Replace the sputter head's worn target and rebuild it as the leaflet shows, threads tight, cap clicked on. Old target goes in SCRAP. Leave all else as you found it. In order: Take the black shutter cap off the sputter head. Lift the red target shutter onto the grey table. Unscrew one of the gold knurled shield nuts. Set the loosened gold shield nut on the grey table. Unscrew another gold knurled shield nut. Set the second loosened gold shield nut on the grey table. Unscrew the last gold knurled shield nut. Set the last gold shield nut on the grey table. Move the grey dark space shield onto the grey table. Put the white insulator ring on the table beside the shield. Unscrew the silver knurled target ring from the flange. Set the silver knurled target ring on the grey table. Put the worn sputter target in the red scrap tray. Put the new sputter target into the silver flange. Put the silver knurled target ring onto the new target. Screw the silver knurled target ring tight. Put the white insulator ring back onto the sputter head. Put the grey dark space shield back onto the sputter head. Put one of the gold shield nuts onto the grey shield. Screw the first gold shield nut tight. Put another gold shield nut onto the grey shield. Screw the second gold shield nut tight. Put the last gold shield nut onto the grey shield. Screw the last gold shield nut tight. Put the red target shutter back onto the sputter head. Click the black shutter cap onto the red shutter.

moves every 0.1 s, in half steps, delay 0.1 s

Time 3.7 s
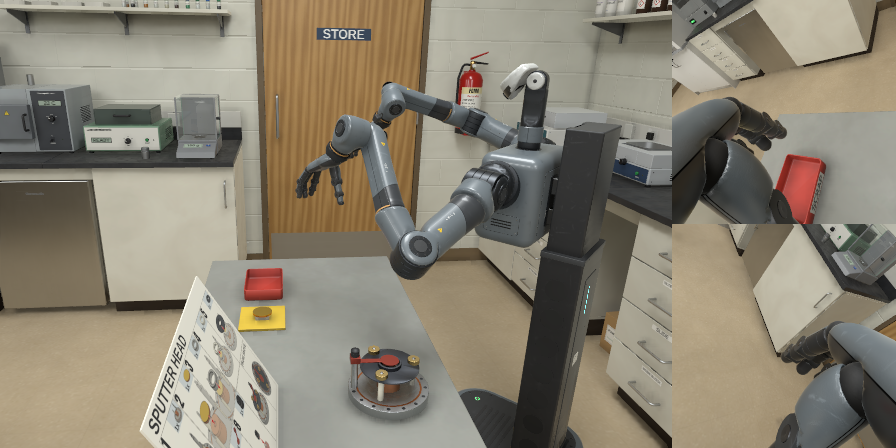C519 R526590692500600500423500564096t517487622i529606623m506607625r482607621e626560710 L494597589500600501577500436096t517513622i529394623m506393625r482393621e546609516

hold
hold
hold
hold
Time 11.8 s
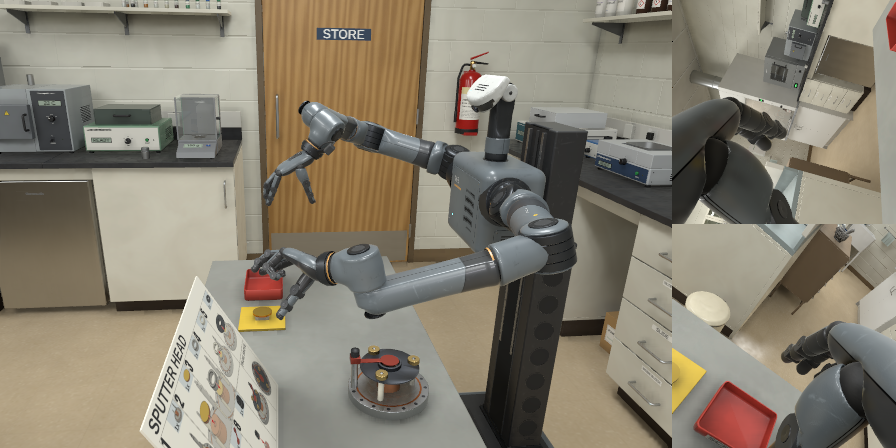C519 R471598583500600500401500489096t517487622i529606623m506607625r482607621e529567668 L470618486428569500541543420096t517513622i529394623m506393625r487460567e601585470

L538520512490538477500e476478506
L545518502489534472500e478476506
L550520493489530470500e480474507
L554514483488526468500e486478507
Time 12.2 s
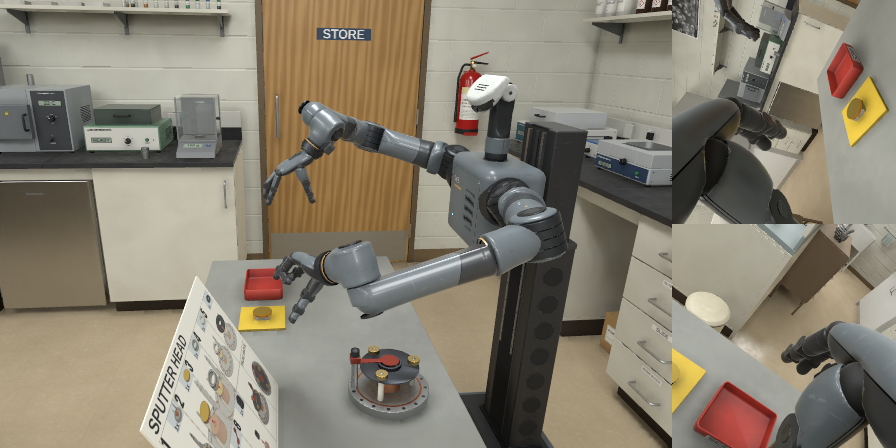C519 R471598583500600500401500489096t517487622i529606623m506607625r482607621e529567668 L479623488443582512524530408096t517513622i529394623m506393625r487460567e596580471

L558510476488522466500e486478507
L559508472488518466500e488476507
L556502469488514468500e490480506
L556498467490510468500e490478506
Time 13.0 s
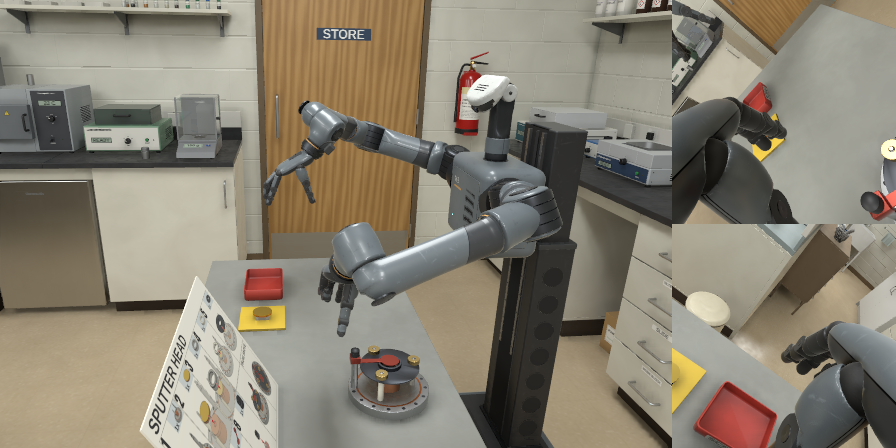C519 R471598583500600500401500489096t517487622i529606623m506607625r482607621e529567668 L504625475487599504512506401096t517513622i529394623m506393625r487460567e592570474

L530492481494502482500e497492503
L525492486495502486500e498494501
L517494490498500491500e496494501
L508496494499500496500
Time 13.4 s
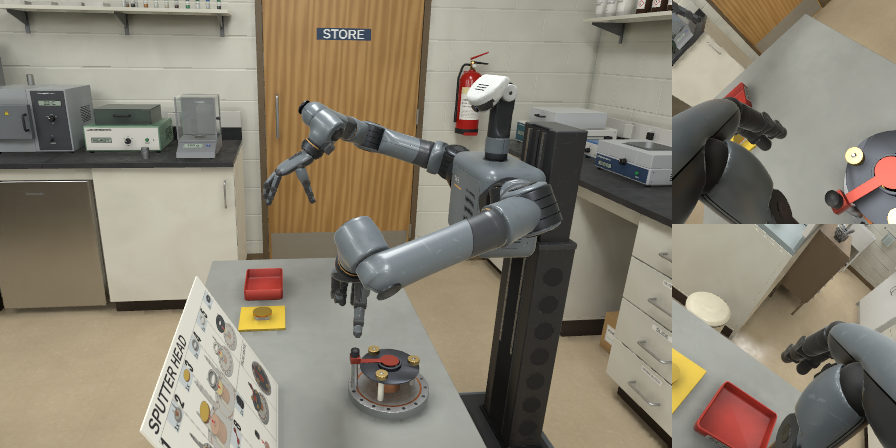C519 R471598583500600500401500489096t517487622i529606623m506607625r482607621e529567668 L511623471498600500511500401096t517513622i529394623m506393625r487460567e592568474

hold
hold
R501500504 Lt500499500m500501500
R505500520 L502504501t500494502i499506501m500506500
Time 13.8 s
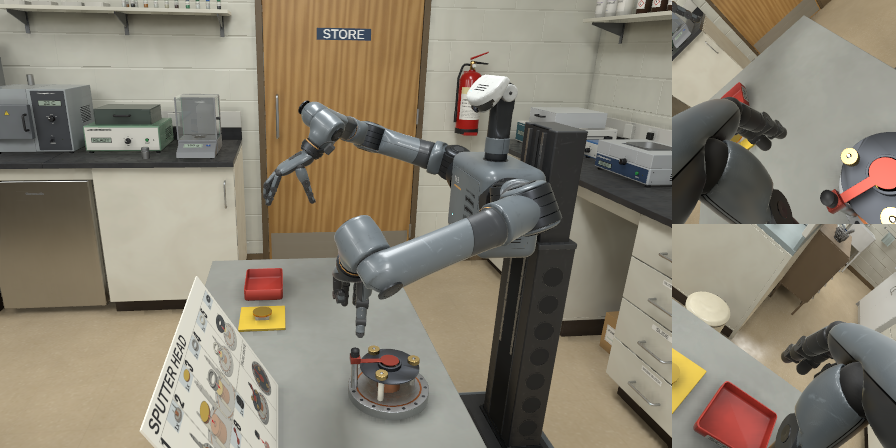C519 R471598583500600500401500489096t517487622i529606623m506607625r482607621e529567668 L512623470500600500511500401096t517513622i529394623m506393625r487460567e592568474

R510500540 L501508502t500489502i499511501m500512500
R514498556 L501510502t500486502i499511501m500512500
R518498565 L501510502t500489500i499512500m500512500
R518500571 L501510502t500491499i499512500m500512500
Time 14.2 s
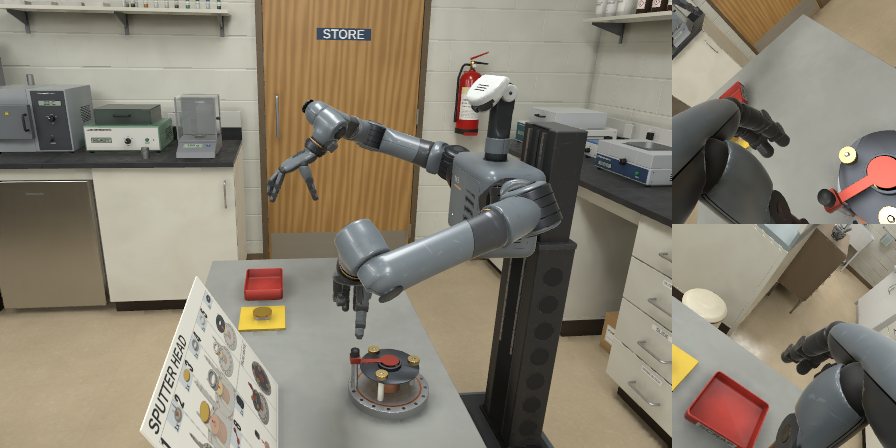C519 R474598592500600500401500489096t517487622i529606623m506607625r482607621e531567675 L512625470500600500511500401079t517500624i528406625m506405625r487460567e592568474

R519500577 L502512501t500491499i499511500m500512500
R521500582 L504514501t500489500i499511500m500512500
R522500587 L504514501500502500500t500487500i499512500m500512500
R524498587 L501512502t500489500i499506500m500505500
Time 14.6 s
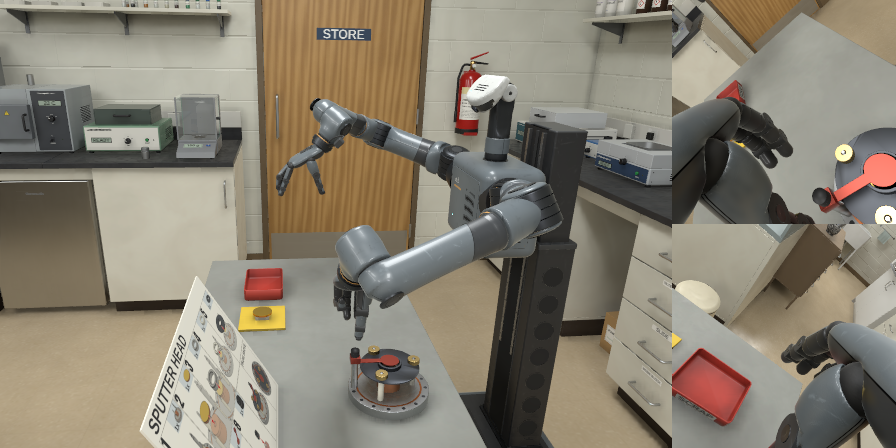C519 R478598609500600500401500489096t517487622i529606623m506607625r482607621e538568690 L512628471500600500511500401052t517489624i527420625m506420625r487460567e592569474

R524500589 L501512502t500492500i499505500m500505500
R522500589 L502512501t500498500i500503500m500503500
R520500586 L502512501498500499500t500502500i500501500m500501500
R521498582 L502512501t500493499i500505499m500504499r500500499
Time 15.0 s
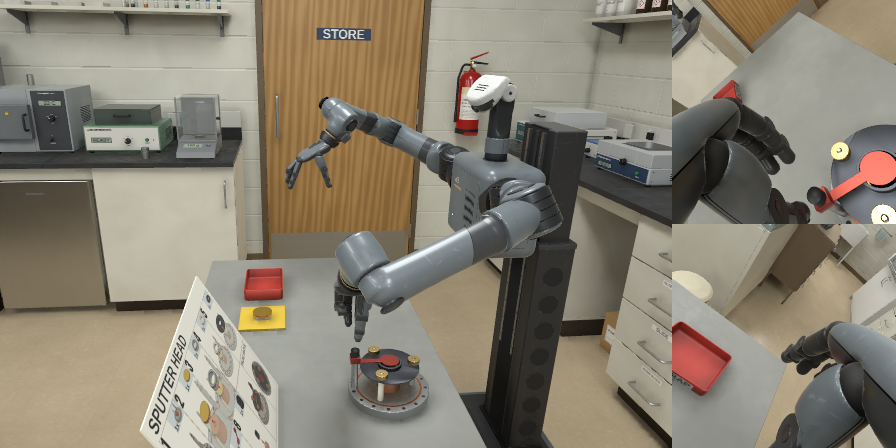C519 R483598629500600500401500489096t517487622i529606623m506607625r482607621e551569705 L513630471500600500510500400037t517480624i526427625m506427625r487460567e592569474

R520500578 L502510501t500498500i500501500m500501500r500500501
R520500572 L502508501t500494499i500504499m500503499r500500499
R517500567 L502508501500502500500t500502500i500498500m500499500r500500501
R515498558 L502508501
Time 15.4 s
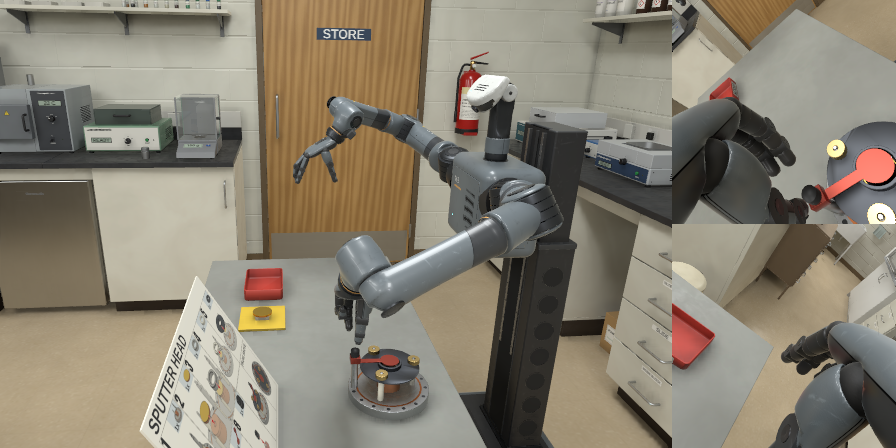C519 R487598645500600500401500489096t517487622i529606623m506607625r482607621e566567714 L513632471500600500510500400031t517476623i526430624m506429624r487460566e592570474

R512500547 L500506500m500499501
R507500527 L500504500
R502500509502500501500
hold
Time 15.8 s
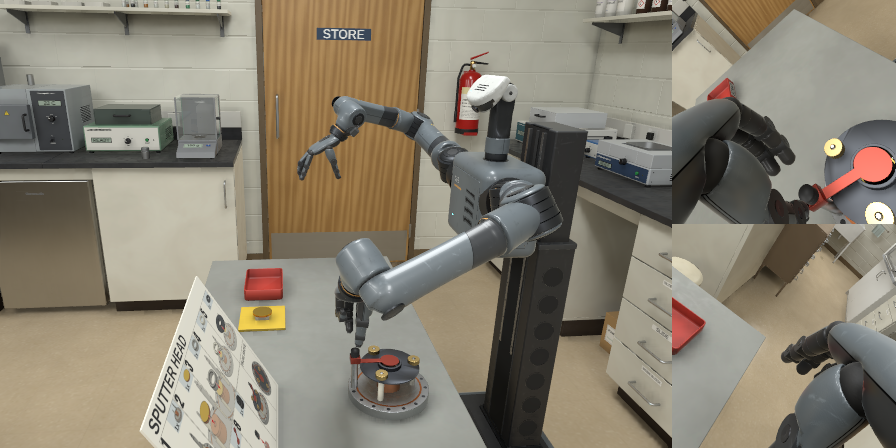C519 R489597653500600500401500489096t517487622i529606623m506607625r482607621e576565718 L513633471500600500509500400035t517478623i526428624m506428625r487460567e592570474

hold
L499514502
L499528504
L499536502501500498500
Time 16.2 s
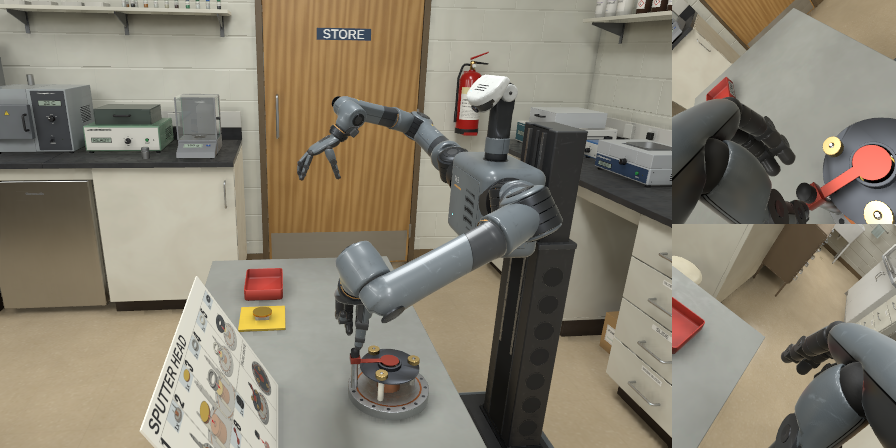C519 R489598653500600501401500489096t517487622i529606623m506607625r482607621e576565718 L513636471500600500509500400035t517479623i526428624m506428625r487460567e592570474

L498536499
L498532499
L500522500
L502512501
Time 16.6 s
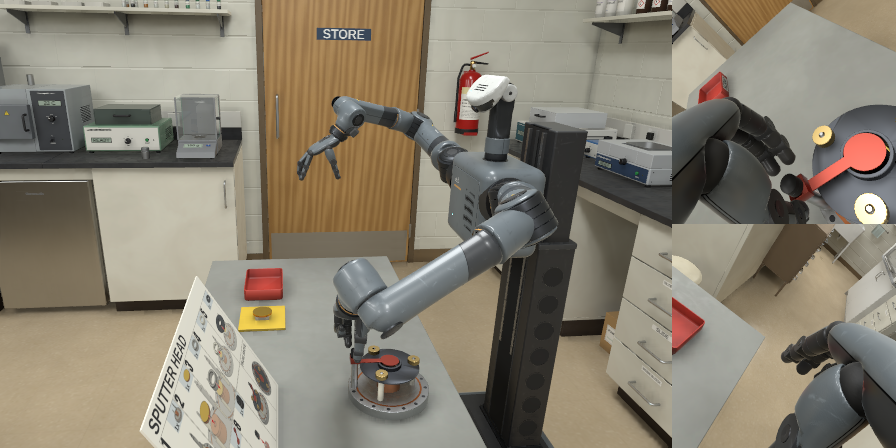C519 R489598653500600501401500489096t517487622i529606623m506607625r482607621e576565718 L513643471501600500509500400035t517479623i526428624m506428625r487460567e590572474

hold
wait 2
Lt500496500i500504500m500506499
hold
Lt500496500i500504500m500505500
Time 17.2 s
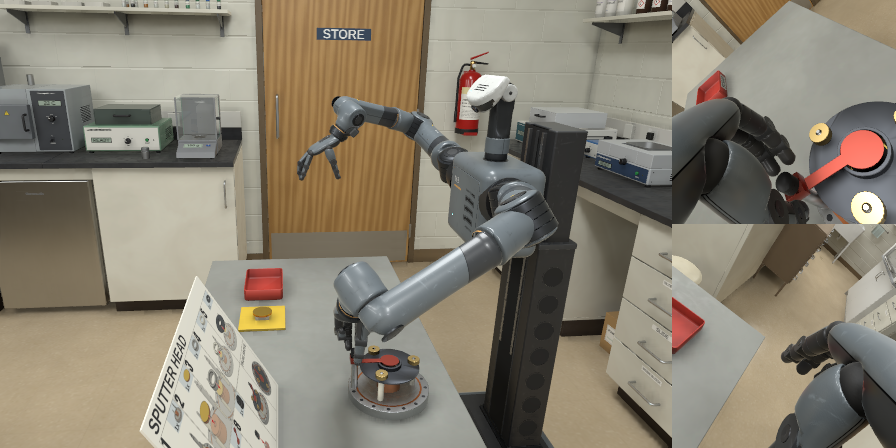C519 R489598653500600501401500489096t517487622i529606623m506607625r482607621e576565718 L513644471501600500509500400033t517478623i526428624m506429625r487460567e590573474

Lt500497500i500504500m500504500
Lt500497500i500504500m500504500
Lt500497500i500504500m500505500
Lt500497500i500504500m500504500
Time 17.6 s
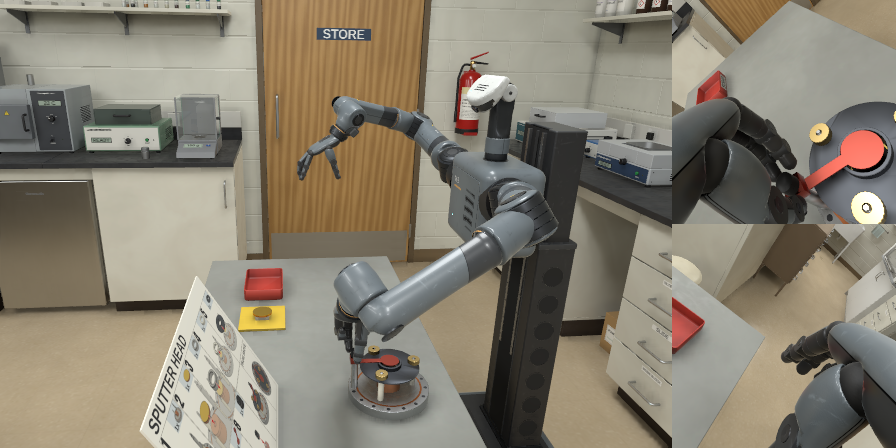C519 R489598653500600501401500489096t517487622i529606623m506607625r482607621e576565718 L513644471501600500509500400023t517474623i525434624m506435624r487460567e590573474

Lt500497500i500504500m500504500
Lt500497500i500504500m500505500
Lt500497500i500504500m500505500
Lt500496500i500504500m500500499
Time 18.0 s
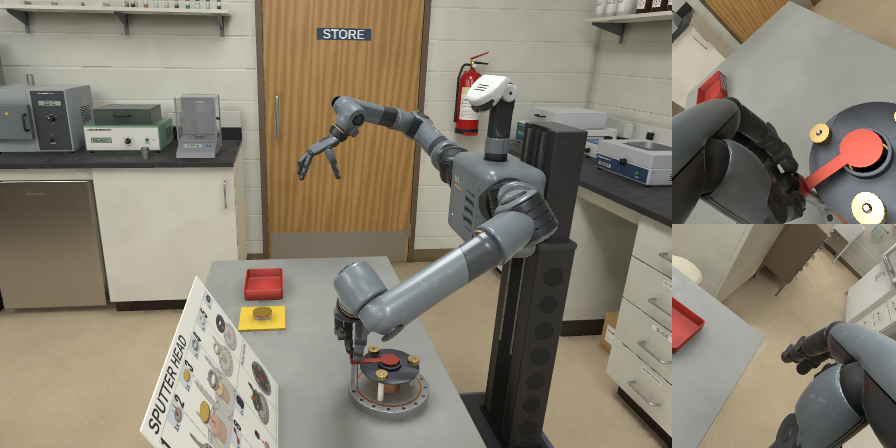C519 R489598653500600501401500489096t517487622i529606623m506607625r482607621e576565718 L513644472501600500509500400015t517470623i525439624m506440625r487460567e590573474

Lt500501500i500505500m500499499
Lt501486496i500506498m500508497r500500498
Lt503473489i499513494m500515494r500500497
Lt505463482i499519491m500520490
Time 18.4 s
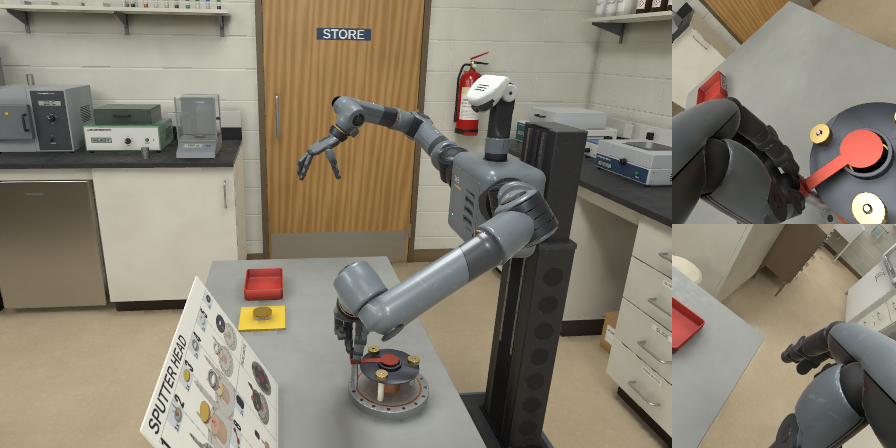C519 R489598653500600501401500489096t517487622i529606623m506607625r482607621e576565718 L513644472501600500509500400012t517469623i525441625m506440624r487460567e590573474

Lt504465483i499517492r500500497
Lt503472488i499513494m500517491r500500497
L498498499t504471487i499514494m500518491r500500497
L498496499t505467484i499516493m500520489r500500497
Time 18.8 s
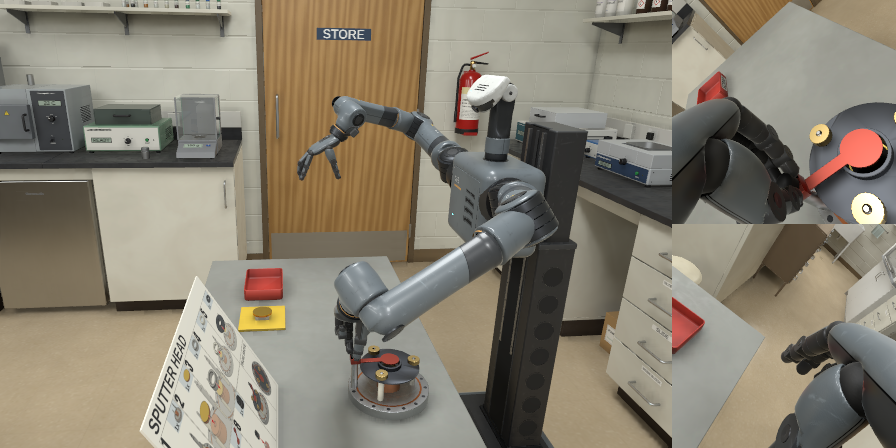C519 R489598653500600501401500489096t517487622i529606623m506607625r482607621e576565718 L513644472501600500509500400009t517467623i524442624m506440625r487460563e590573474

L498492499t505464481i499518492m500522487r500500497
L498488499
L498486499r500499497
L498486499t506466483
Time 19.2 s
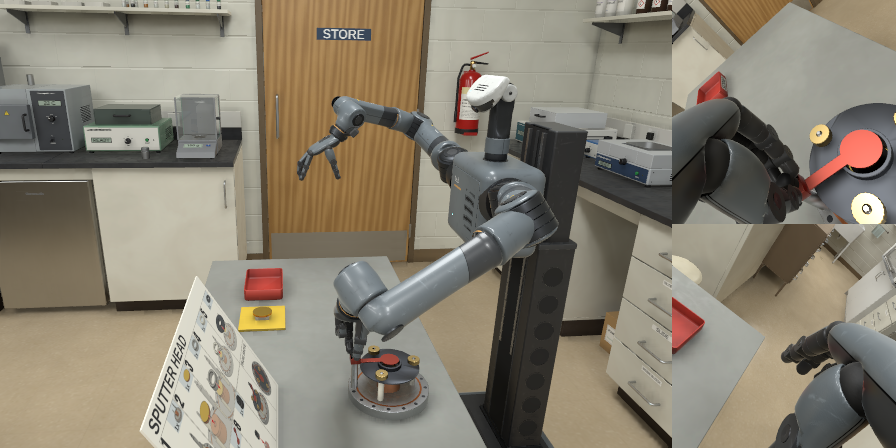C519 R489598653500600501401500489096t517487622i529606623m506607625r482607621e576565718 L513643471501600500509500400008t516465622i525442624m506440625r487460559e590573474

L499490502
L500492500r500499499
L500494500
L500492500
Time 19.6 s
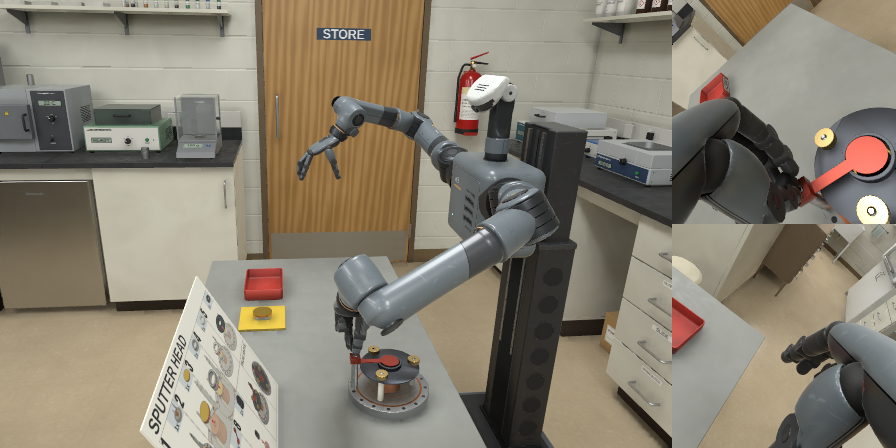C519 R489598653500600501401500489096t517487622i529606623m506607625r482607621e576565718 L513641471501600500509500400007t516465622i525442624m506441624r487458557e591572474

L500492500
L500492500
L500492500
L500492500
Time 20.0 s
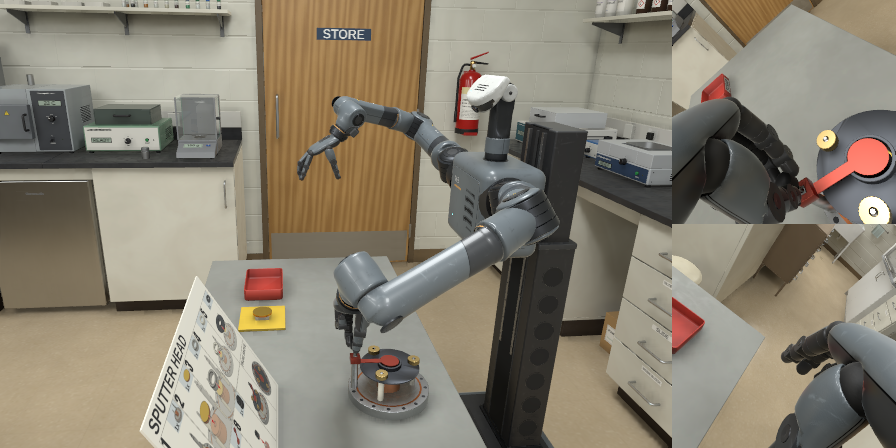C519 R489598653500600501401500489096t517487622i529606623m506607625r482607621e576565718 L513639471501600500509500400007t516465622i525442624m506441624r487458557e591572474

L502492501
L502490501
L499486502t507466483r500499500
L499488502
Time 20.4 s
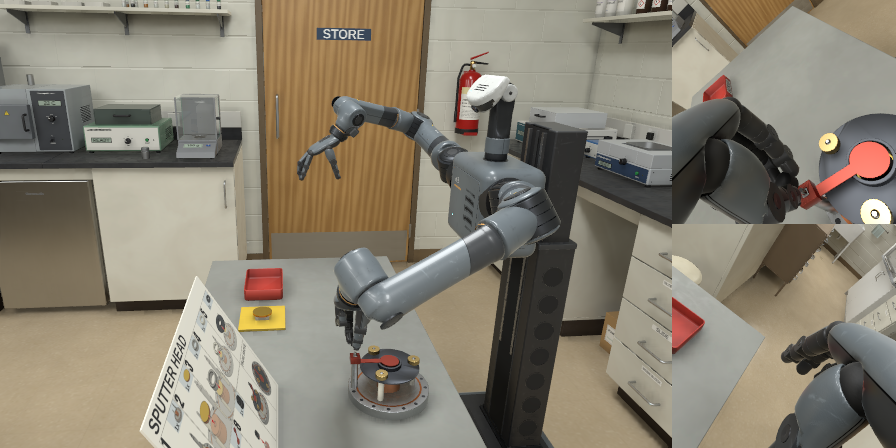C519 R489598653500600501401500489096t517487622i529606623m506607625r482607621e576565718 L513637471501600500509500400007t516465622i525442624m506441624r487458557e591571474

L500494500
hold
hold
hold
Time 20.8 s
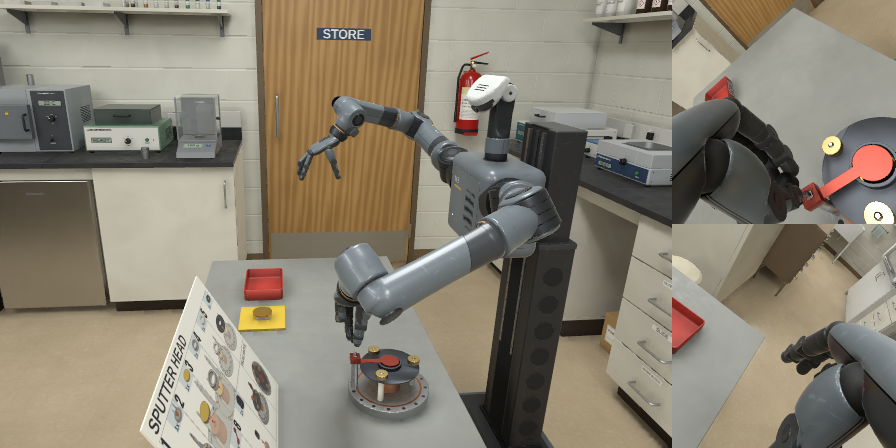C519 R489598653500600501401500489096t517487622i529606623m506607625r482607621e576565718 L513636471501600500509500400007t518465622i525442624m506442624r486457557e591571474

L490502520t504471487i499515494m500517491
L480504542t503476490i499512495m500515492
L469506562t503480492i499511496m500513493
L461510575t502483494i499510497m500512494
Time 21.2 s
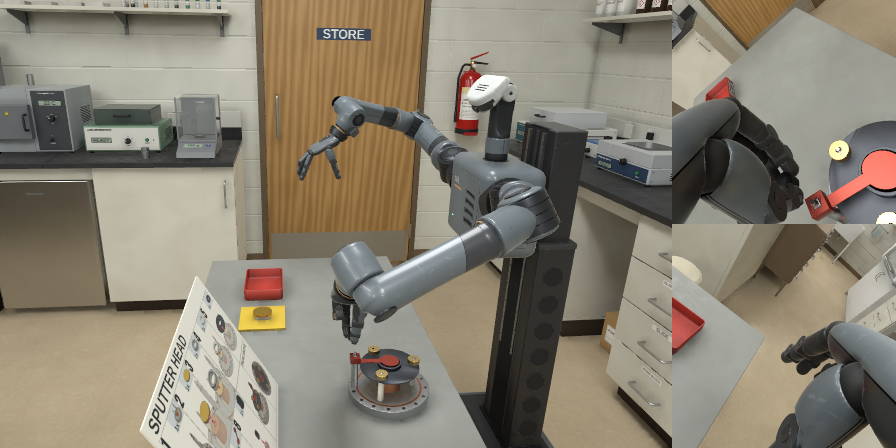C519 R489598653500600501401500489096t517487622i529606623m506607625r482607621e576565718 L511636476501600500509500400008t518466622i525441624m506442624r486457557e591571474

L456524588t502484495i499509497m500511495
L452540593t501486495m500510495e461506512
L455558591t501486496i499508497m500509496e455512515
L456568586m500508496e452522516
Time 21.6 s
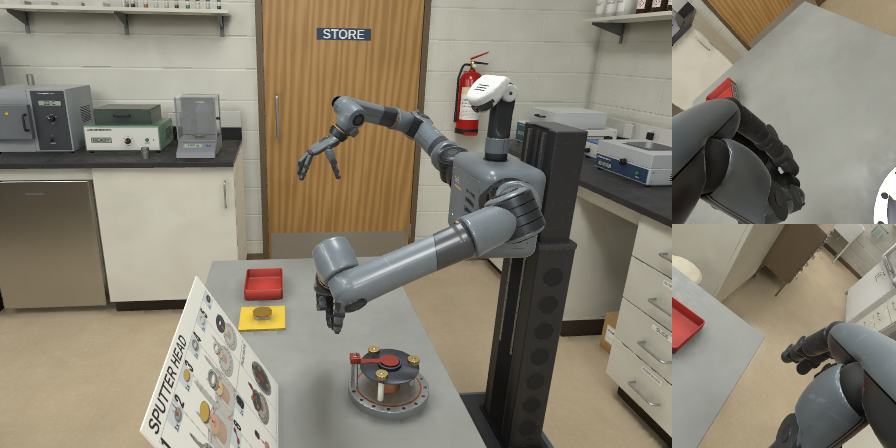C519 R489598653500600501401500489096t517487622i529606623m506607625r482607621e576565718 L502642494501600499509499400008t519467623i525441624m506443624r486457557e584572476

L461572575501498502500t501487496e457528515
L469570562i499507498e458530516
L481566540t500487496m500507497
L488560522
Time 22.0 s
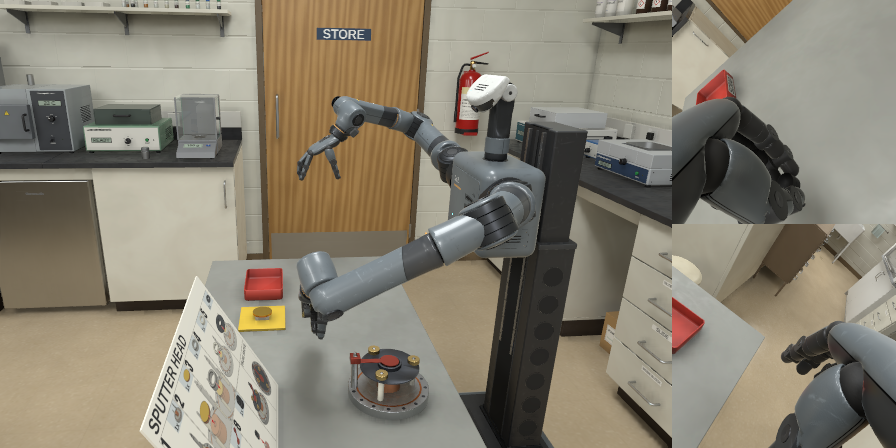C519 R489598653500600501401500489096t517487622i529606623m506607625r482607621e576565718 L494656511500600500509500400009t518467623i525441624m506443624r486457557e573577480

L496546507
L499532502
L500516500
hold
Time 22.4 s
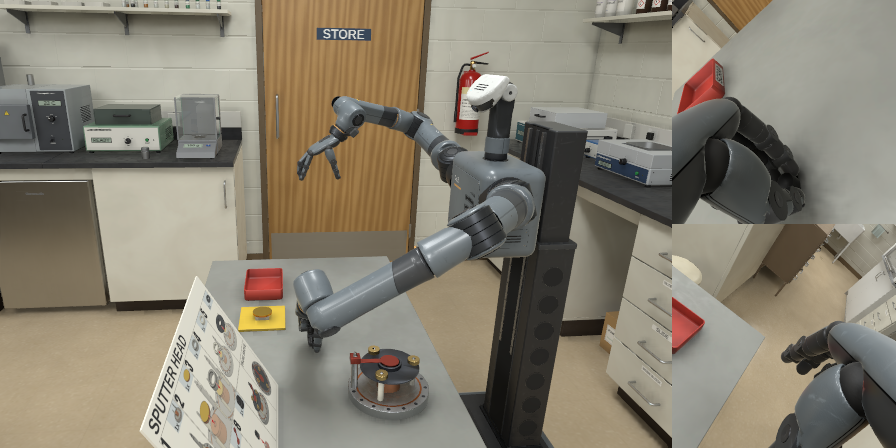C519 R489598653500600501401500489096t517487622i529606623m506607625r482607621e576565718 L492667514500600500509500400009t518467623i525441625m506443624r486457557e570582481

hold
hold
Lt500491497i500505498m500505497
Lt500497499i500502499m500502499
L501500498t500501500i500499500m500499500
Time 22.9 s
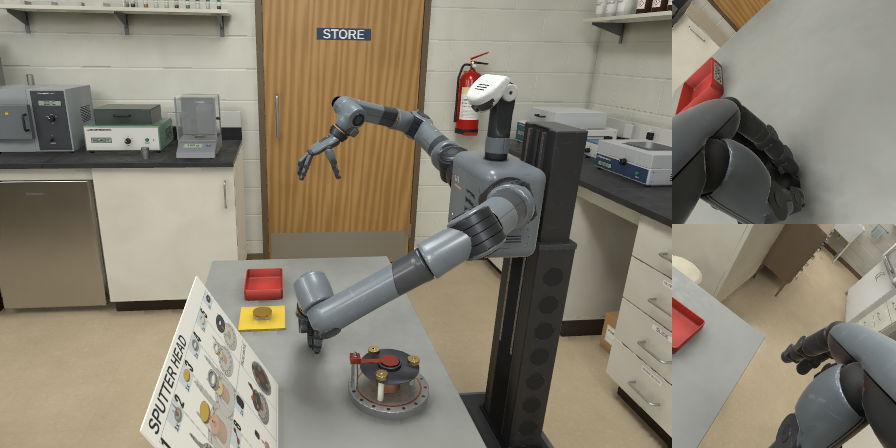C519 R489598653500600501401500489096t517487622i529606623m506607625r482607621e576565718 L492667514500600500509500400009t518468623i525441624m506443624r486457557e570583481

Lt500501500i500499500m500499500
Lt500502500i500498500m500498500
Lt500502500i500498500m500498500
Lt500506500i501493500m500493500r500501502
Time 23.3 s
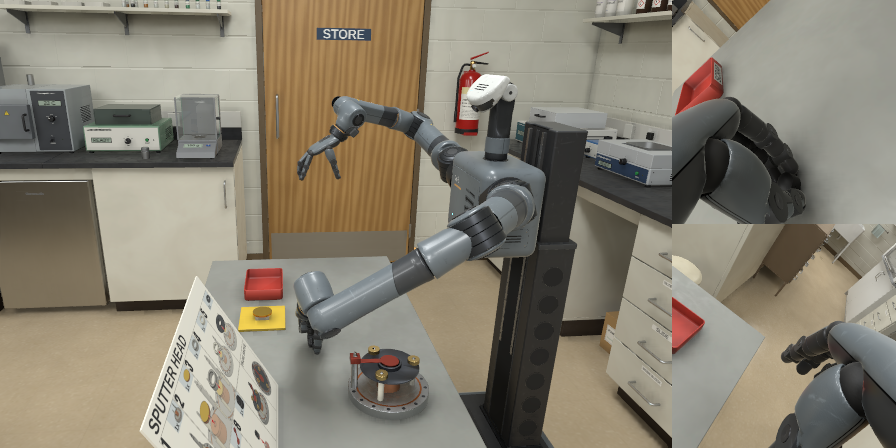C519 R489598653500600501401500489096t517487622i529606623m506607625r482607621e576565718 L492667514500600500509500400013t518469623i525439625m506441624r486457557e570583481

Lt499513500i501488500m500487500r500501505
Lt499515500m500488500r500503507
Lt499513500r500502506
Lt499509500r500501505
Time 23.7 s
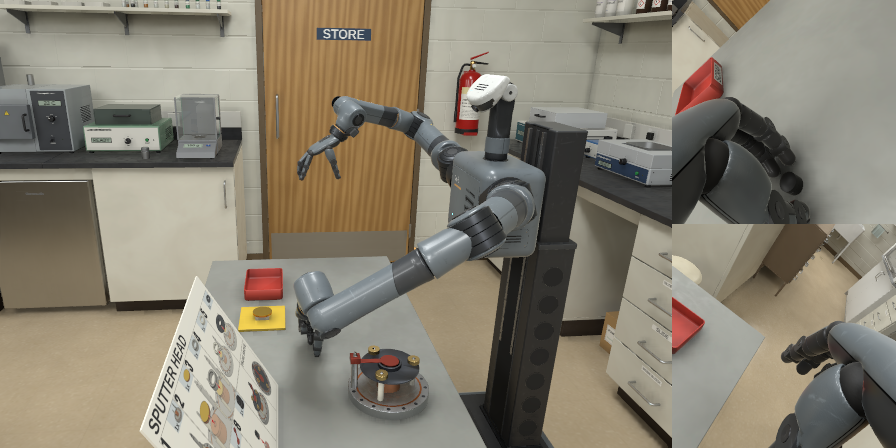C519 R489598653500600501401500489096t517487622i529606623m506607625r482607621e576565718 L492667514500600500509500400040t517484623i526427625m506428624r487460563e570583481

hold
Lt500502500r500500502
Lt500499500
L500498500t500497500
L500496500t500496500
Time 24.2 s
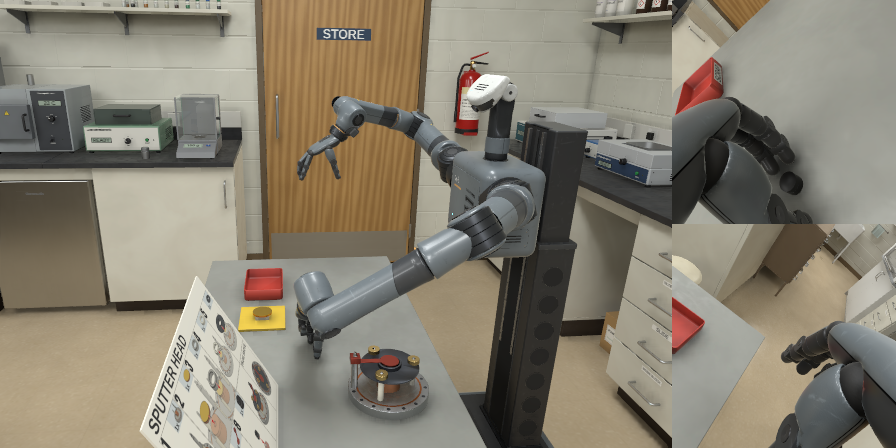C519 R489598653500600501401500489096t517487622i529606623m506607625r482607621e576565718 L492667514500600500509500400044t517487623i526427625m506427624r487460566e570583481

L500490500t500495500
L502478501t500494500
L503466497
L508454486
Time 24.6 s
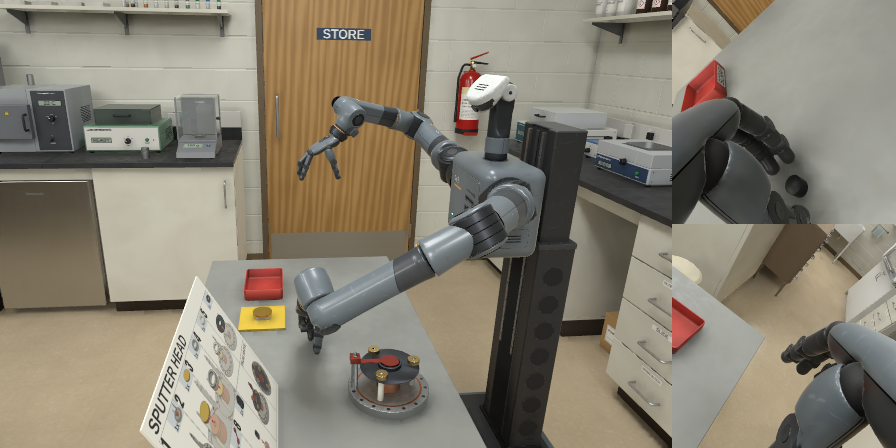C519 R489598653500600501401500489096t517487622i529606623m506607625r482607621e576565718 L492664513500600500509500400039t517482623i526427625m506427624r487460566e571581481

L516442471
L526436451
L534434435
L539432425
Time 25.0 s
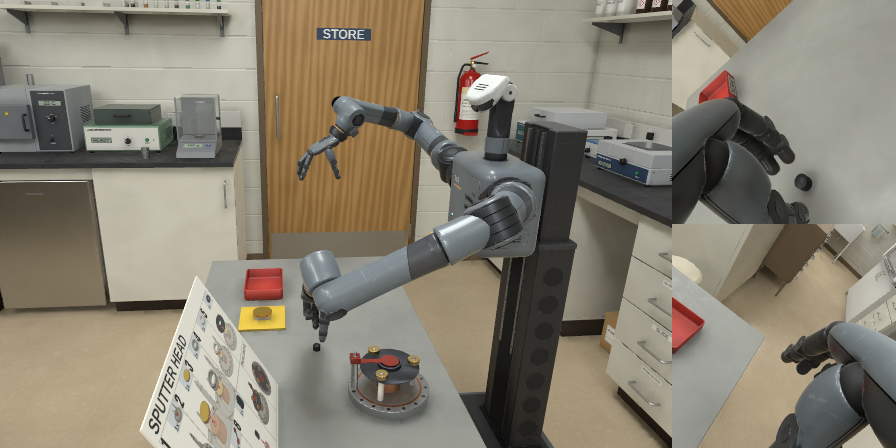C519 R489598653500600501401500489096t517487622i529606623m506607625r482607621e576565718 L496651505499600500510500400037t517480623i526426625m506427624r487460566e577576478

L541434418
L544446414
L544462412
L541480418
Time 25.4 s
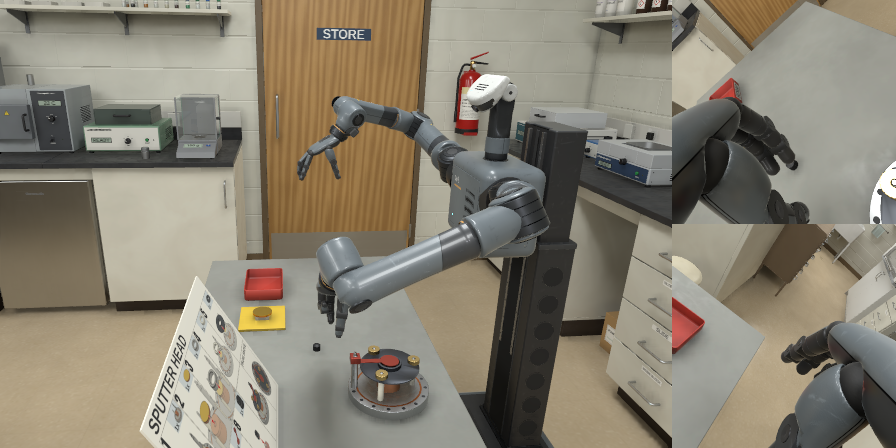C519 R489598653500600501401500489096t517487622i529606623m506607625r482607621e576565718 L505638487499600500510500400037t517480623i526426625m506427624r487460566e587571475

L534492428
L527498445
L519498460
L510500478
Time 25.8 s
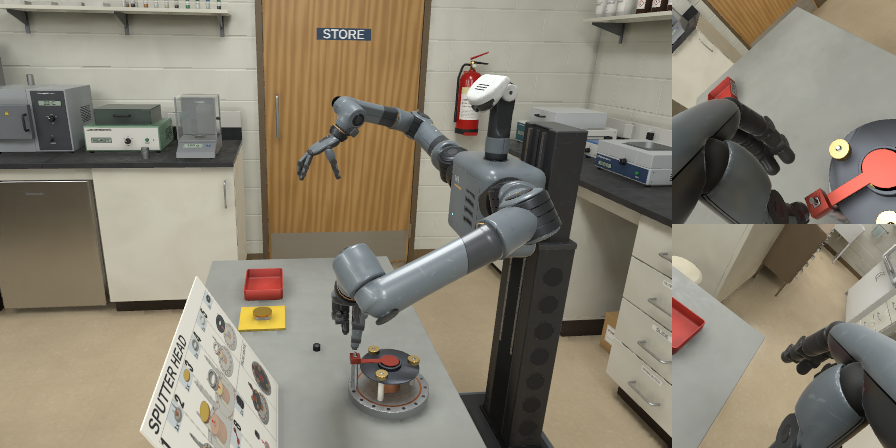C519 R489598653500600501401500489096t517487622i529606623m506607625r482607621e576565718 L512637473500600501510501400037t517480623i526427625m506427624r487460566e592571474

L503500495
hold
hold
L499514502498502499500e495496503
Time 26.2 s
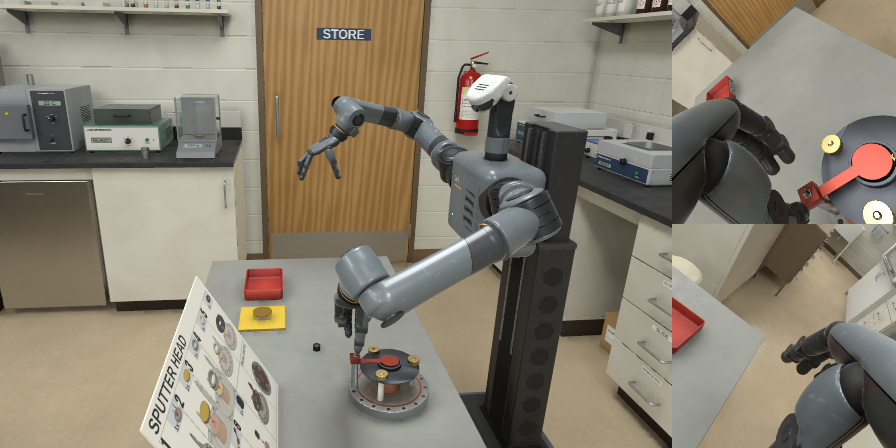C519 R489598653500600501401500489096t517487622i529606623m506607625r482607621e576565718 L513637471500600501510500400037t517480623i526427625m506427624r487460566e592572473

L499528502
L499536502
L500538500498500499500
L500532500
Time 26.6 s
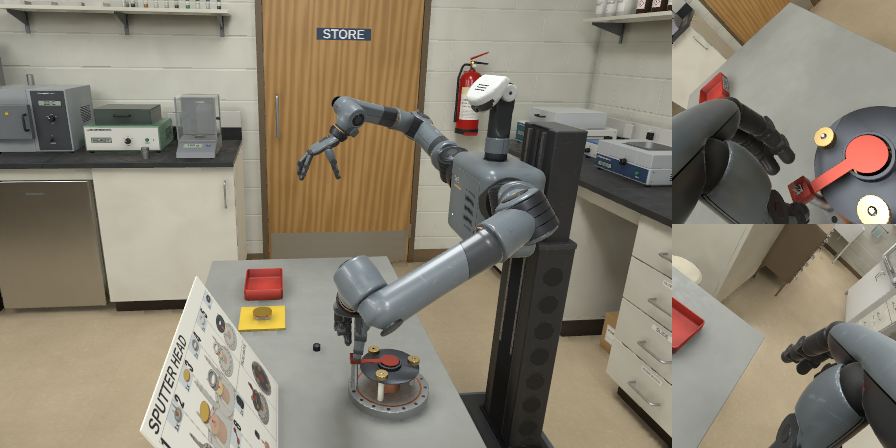C519 R489598653500600501401500489096t517487622i529606623m506607625r482607621e576565718 L513643472501600500509500400037t517480623i526427625m506427624r487460566e591572474

L500522500
L500510500
L500504500
hold
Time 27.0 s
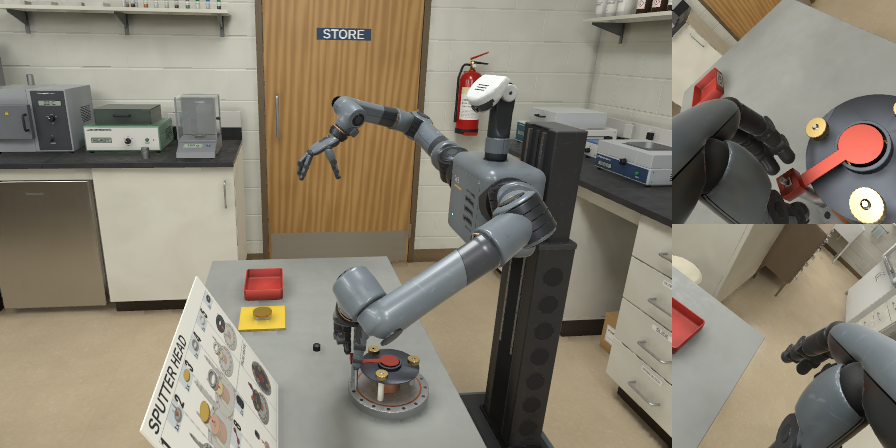C519 R489598653500600501401500489096t517487622i529606623m506607625r482607621e576565718 L513647472501600499509499400037t517480623i526427625m506427624r487460566e590573474

hold
Lt500499500i500503500m500502500
Lt500497500i500505500m500504500
Lm500504500
Lt500496500i500505500m500504500
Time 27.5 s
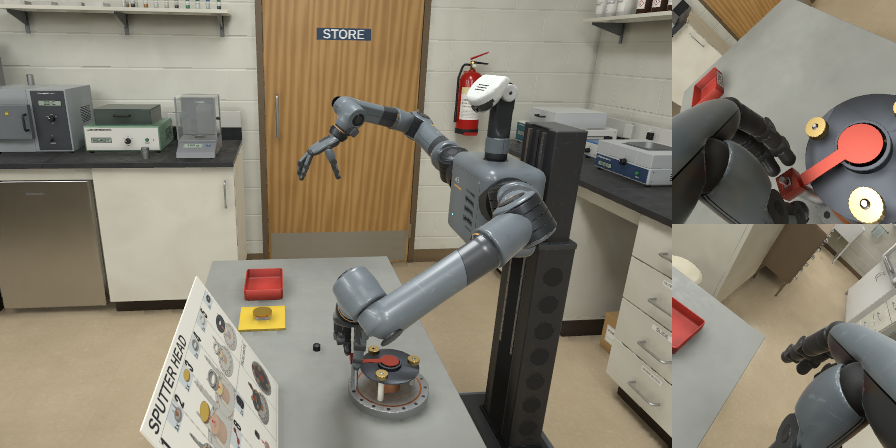C519 R489598653500600501401500489096t517487622i529606623m506607625r482607621e576565718 L513647472501600499509499400032t517478623i526430625m506429624r487460566e590574474

Li500505500m500504500
Lt500497500i500505500m500504500
Lt500497500i500505500m500504500
Lt500497500i500505500m500504500
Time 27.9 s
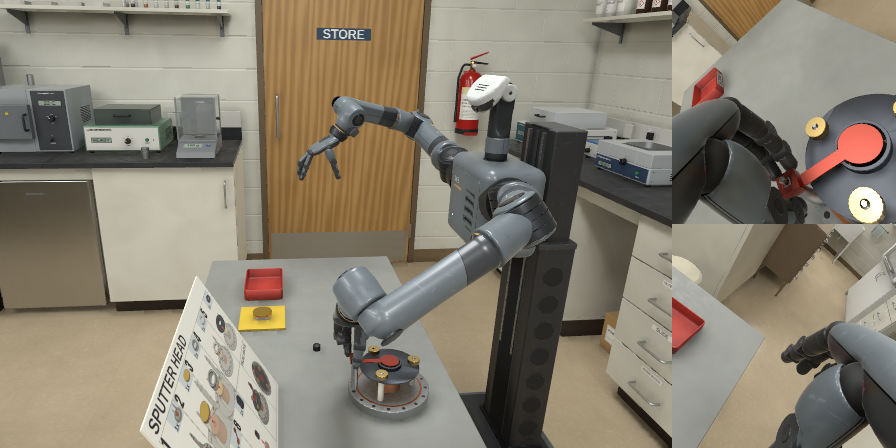C519 R489598653500600501401500489096t517487622i529606623m506607625r482607621e576565718 L513647472501600499509499400024t517475623i525436625m506434624r487460566e590574474

Lt500496500i500501500m500504500
Lt500496500m500504500
Lt500496500m500499500
Lt500499500i500503500m500501500
